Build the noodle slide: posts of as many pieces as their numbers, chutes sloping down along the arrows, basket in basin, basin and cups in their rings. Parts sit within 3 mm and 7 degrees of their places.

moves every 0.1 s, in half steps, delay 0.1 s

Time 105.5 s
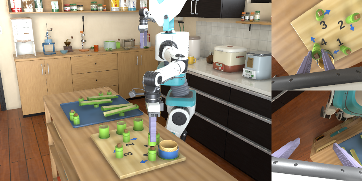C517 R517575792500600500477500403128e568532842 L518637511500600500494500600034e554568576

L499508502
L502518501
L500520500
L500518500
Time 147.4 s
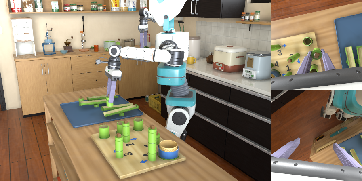C517 R517575792500600500477500403128e568531842 L465618583484599494460500592034e550558576

L526496393498476499500e519500501
L524498394497476500500e510506500
L523500393497476500500
L523500393500476500500
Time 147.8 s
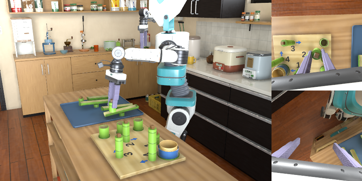C517 R517575792500600500477500403128e568531842 L471618559486599491444500583034e554558576

L524504394500476500500
L523506393497476500500
L522510395497476500500
L520516404497478500500
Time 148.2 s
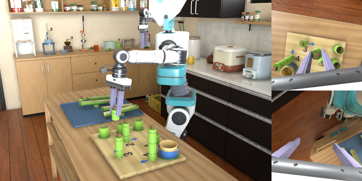C517 R517575792500600500477500403128e568531842 L476618535488599489430499571034e552558576

L516524423497482500500
L510528448498488499500
L503518475
L499506494
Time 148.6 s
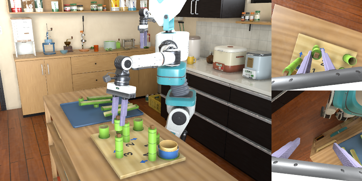C517 R517575792500600500477500403128e568531842 L480623518490599487421500561034e544559576

L500500500497500500500
hold
hold
hold
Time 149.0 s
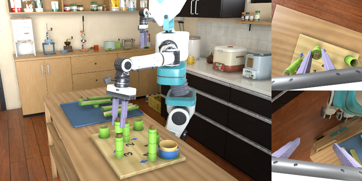C517 R517575792500600500477500403128e568531842 L481624517490598486420500561034e544559576

hold
L499500502
L496500502
Le496506499
L500500500
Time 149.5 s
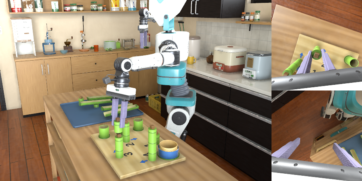C517 R517575792500600500477500403128e568531842 L480624518490598486420500561034e544559576

hold
hold
L502508501
L503518500
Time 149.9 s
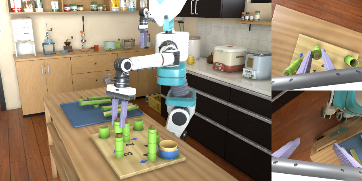C517 R517575792500600500477500403128e568532841 L480624518490598486420500561034e544559576

L503520500
L500518500
L500520500
L500520500
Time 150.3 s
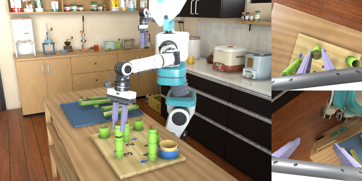C517 R517575792500600500477500403128e568532841 L480629518490598486420500561034e544560576

L500512500
hold
hold
L500502500501500498511
hold
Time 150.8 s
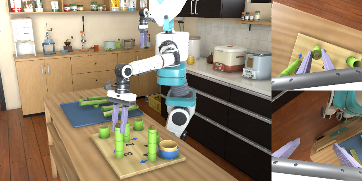C517 R517575792500600500477500403128e568532841 L481631518490598486420500561034e544560576

L500500500
hold
hold
hold
hold
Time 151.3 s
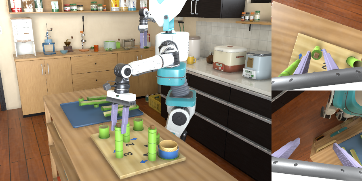C517 R517575792500600500477500403128e568532841 L481631517490599486420501561045e544560576

hold
hold
hold
L501500498
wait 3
L499470502
L498438506
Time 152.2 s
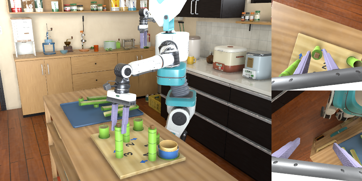C517 R517575792500600500477500403128e568532841 L481631517490599486420501561045e543560576

L490426527499504502500
L477428552499508502500e522498501
L467446573497510500500
L461466588499510502500
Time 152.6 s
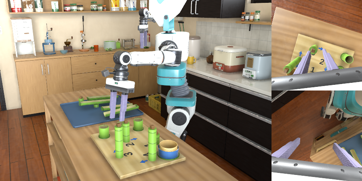C517 R517575792500600500477500403128e568531841 L478616524489598486422500563045e546558576

L458482596499510502500
L457490597499508502500
L457496600499508502500
L456500602500510503500e481508499
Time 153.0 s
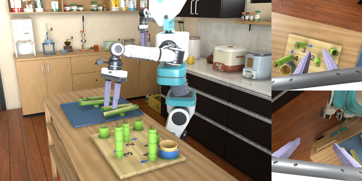C517 R517575792500600500477500403128e568531842 L469610544487598484427501568045e549558576

L456502599502510501500
L457504597500510503500
L457508597499510502500
L456508599499510502500
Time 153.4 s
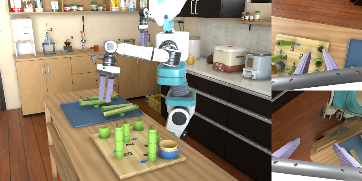C517 R517575792500600500477500403128e568531842 L459611566484597484432501573045e544559576

L456510599500510503500
L457512597500510503500
L457514597500510503500
L459514598499510502500
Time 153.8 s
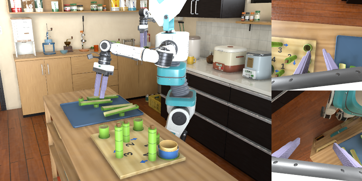C517 R517575792500600500477500403128e568531842 L450613588481597484438501578045e533560577

L459516598499510502500
L457516597500510503500
L457516597500508503500
L457518597499508502497
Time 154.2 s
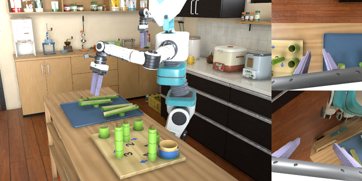C517 R517575792500600500477500403128e568531842 L440616609479597485444500583045e518564582

L458520596499510502500e429510540
L458522596500510503500
L458520596499510504500
L458522596498510503500
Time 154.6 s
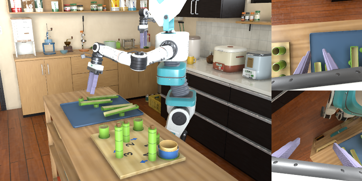C517 R517575792500600500477500403128e568531842 L429621634476596486450500587042e498568594

L458522596500510503500
L458524596500510503500
L458526596499510504500
L458526596499510504500
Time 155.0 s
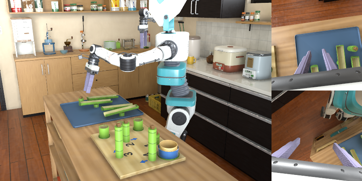C517 R517575792500600500477500403128e568531842 L420626655474596487457501590042e485572609

L458528596499510504500
L458530596499510504500
L459532594500510503500
L460534592500510503500
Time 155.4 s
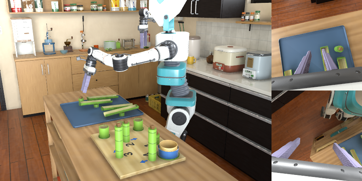C517 R517575792500600500477500403128e568531842 L412632674471595488463501593042e478574623

L460536590499508504500
L464540585499508504500
L472542563500508503500
L482538539500506503500
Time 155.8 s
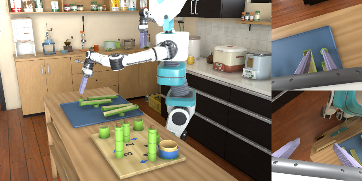C517 R517575792500600500477500403128e568531842 L403640694469594489469501595042e472577643

L491524516
L496508505
hold
hold
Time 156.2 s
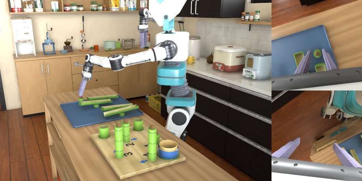C517 R517575792500600500477500403128e568531842 L401645699468594490471500596042e472579649

L500538500
L500574500
L500564500
L500532500502500501485
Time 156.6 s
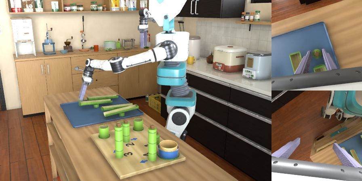C517 R517575792500600500477500403128e568531842 L401656699468594490471501596042e473583650

L500512500
L500506500
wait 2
L500502500500500500492
hold
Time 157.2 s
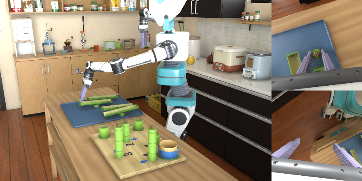C517 R517575792500600500477500403128e568531842 L401658699467594490471500596034e474585651

hold
L500472500
L502440497
L512420479500496500500
L525420462500494500500
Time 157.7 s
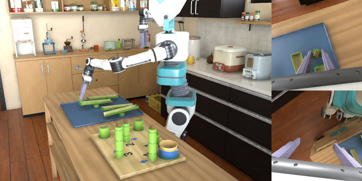C517 R517575792500600500477500403128e568531842 L402647697467594490470500596034e473581646

L536432437498492499500
L547448421500490497500
L552458414501490498500
L553464413498490499500
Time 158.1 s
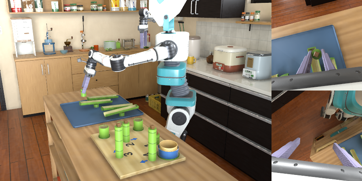C517 R517575792500600500477500403128e568531842 L410636684467594489465499594034e475577633

L554470411500490497500
L556472409500490497500e543478413
L554474408500492497500
L554474408498492499500
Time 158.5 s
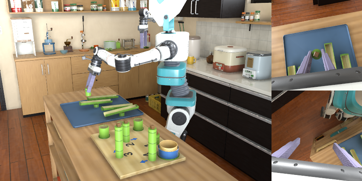C517 R517575792500600500477500403128e568531842 L422629664468594486459499591034e483573613

L556474409498490499500
L556476409500490497500
L556478409500490497500
L557480408498490499500
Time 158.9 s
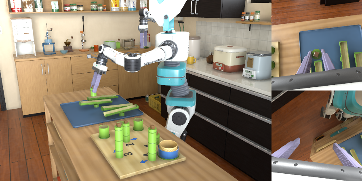C517 R517575792500600500477500403128e568531842 L434623645469594484453500588034e496570596

L556480409500490500500
L556480409501490498500
L556480409500492497500
L556482409498492499500
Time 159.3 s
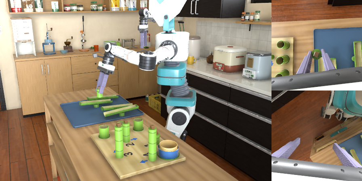C517 R517575792500600500477500403128e568531842 L447618624471594482447499585034e515565583

L553482410500490500500
L554482411500490500500
L556482409498492499500
L556484409498492499500e595488495
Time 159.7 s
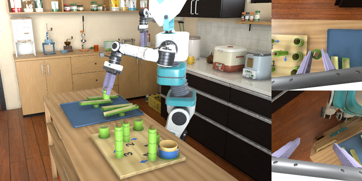C517 R517575792500600500477500403128e568531842 L461614602472594480441500581034e543558576

L556484409500490500500
L556486409500490500500
L554486408498490499500
L554486408498490499500
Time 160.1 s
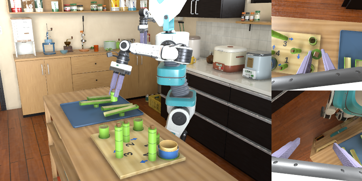C517 R517575792500600500477500403128e568531842 L472611584473594478436499577034e559556577

L556486409500492500500e564500517
L556488409500492500500e557506517
L556490409500490500500e545506516
L556490409498490499500
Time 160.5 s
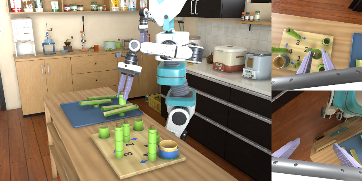C517 R517575792500600500477500403128e568531842 L485608561475594477430499572034e576556582

L557490408498490499500
L557492408498490499500
L556494409498492499500
L556496409500492500500e511504505
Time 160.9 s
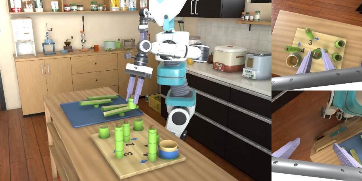C517 R517575792500600500477500403128e568531842 L496607543477594475426500567034e581556584

L554496408500490500500e508510503
L554498408497490500500
L554506411497490500500
L552512417498492499500
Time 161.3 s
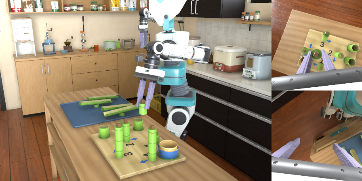C517 R517575792500600500477500403128e568531842 L510607521478594474421499561034e583557584

L540520435498494499500
L524526456498496499500
L511516478
L502504494
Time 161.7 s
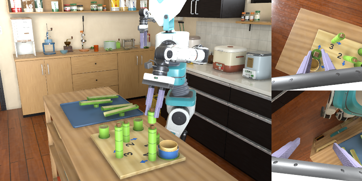C517 R517575792500600500477500403128e568531842 L517611511480594473419499559034e581558583

L500500500
hold
L500502500
L499508502
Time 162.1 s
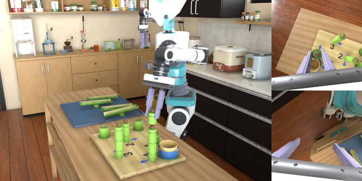C517 R517575792500600500477500403128e568531842 L517611510480594473419500559034e581558583

L500516503
L502518501e503516500
Re500502500 L500518500e502514501
L499522502
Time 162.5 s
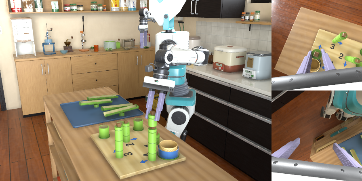C517 R517575792500600500477500403128e568531842 L517614510480594473419500559034e581560583

L500520500
L500512500
hold
hold
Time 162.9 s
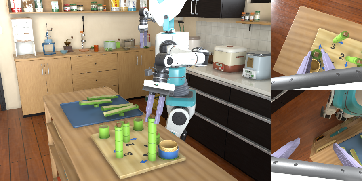C517 R517575792500600500477500403128e568531842 L517618511480594472419500559034e582561584

hold
L500502500500500500511
L500500500
hold
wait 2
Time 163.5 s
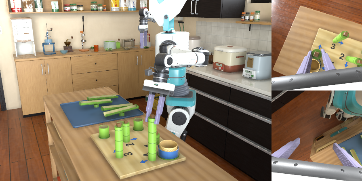C517 R517575792500600500477500403128e568531842 L517618511480594472419500559045e582561584

hold
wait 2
L500470500
L499438502
L490426517501502498500
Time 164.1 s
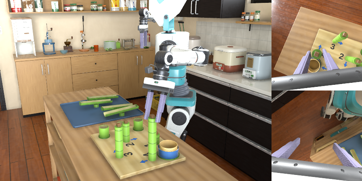C517 R517575792500600500477500403128e568531842 L517613510480594472419500559045e582560584

L480432538502504497500e494480498
L466462564505506496500e500488503
L458496586505508496500e505492504
L455516596505510496500e508502503
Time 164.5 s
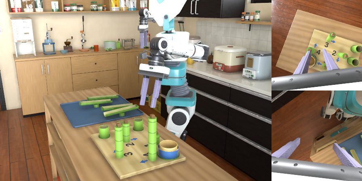C517 R517575792500600500477500403128e568532841 L510602524481595476422501562045e581555584

L455520596505510496500e504504501
L457526597508510496500
L459528598508510496500
L461528598506510495500
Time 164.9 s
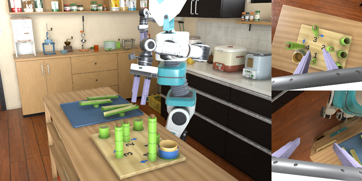C517 R517575792500600500477500403128e568531842 L501607543482596480426500567045e582555584

L464530597506512495500e481504492
L464532597506512495500e478510489
L466532599508510496505
L469532598506510495500
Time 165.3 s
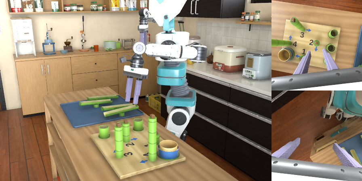C517 R517575792500600500477500403128e568531842 L493613565485598485432501573045e578556583

L471534598506510495500
L471534598506510495500
L473534599506510495500e450510484
L476536598505510496500
